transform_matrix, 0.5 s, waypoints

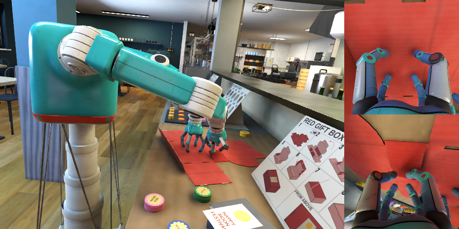R 575 -81 801, 31 39 -86, -71 71 6, 30, tips 0 -22 123, 21 0 123, 0 22 123, -21 0 123. L 486 -16 775, 0 0 -100, 73 69 0, 69, tips 0 41 123, 42 0 123, 0 -41 123, -41 0 123. Base. Camera 87 -877 1180, 30 92 -26, 95 -29 10
right matrix: -0.635 -0.705 0.315 0.575 -0.589 0.706 0.393 -0.081 -0.499 0.064 -0.864 0.801; gripper: 0.030; thumb: 0.000 -0.022 0.123; index: 0.021 0.000 0.123; middle: 0.000 0.022 0.123; ring: -0.021 0.000 0.123
left matrix: -0.687 0.727 0.003 0.486 0.727 0.687 -0.002 -0.016 -0.003 0.001 -1.000 0.775; gripper: 0.069; thumb: 0.000 0.041 0.123; index: 0.042 0.000 0.123; middle: 0.000 -0.041 0.123; ring: -0.041 0.000 0.123
base: 0.000 0.000 0.000

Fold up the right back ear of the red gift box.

right matrix: -0.637 -0.705 0.313 0.577 -0.589 0.706 0.393 -0.082 -0.498 0.066 -0.865 0.798; thumb: 0.000 -0.021 0.123; index: 0.023 0.000 0.123; ring: -0.022 0.000 0.123
left matrix: -0.688 0.726 0.014 0.484 0.726 0.688 0.004 -0.013 -0.007 0.013 -1.000 0.757; gripper: 0.054; thumb: 0.000 0.042 0.124; index: 0.044 0.000 0.125; middle: 0.000 -0.035 0.124; ring: -0.044 0.000 0.124
